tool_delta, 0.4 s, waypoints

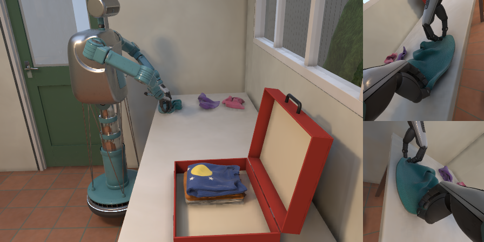R -144 734 1978, 0 100 0, 68 0 74, 7, tips 17 40 121, 21 59 123, 4 64 123. L -160 734 2187, 0 100 0, -81 1 58, 8, tips 16 -39 121, 21 -60 123, 4 -64 124. Base. Camera 749, -2 38 92, 100 5 0

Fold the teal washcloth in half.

R500505502501500500493t500507498i499494499m500495500 L500496502499500500492t500493498i499506499m500504500 B500500500
